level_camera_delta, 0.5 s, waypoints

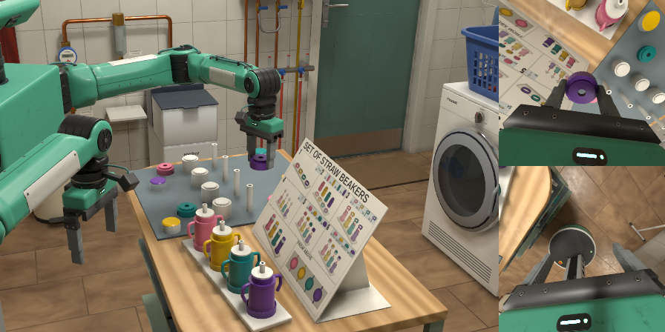R -277 604 988, 0 100 0, -30 0 -95, 110. L 40 644 1463, 0 100 0, -71 1 70, 55. Base. Camera 873, 1 41 91, 100 -2 0

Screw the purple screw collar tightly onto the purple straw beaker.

R500500499 L495496298500432500490
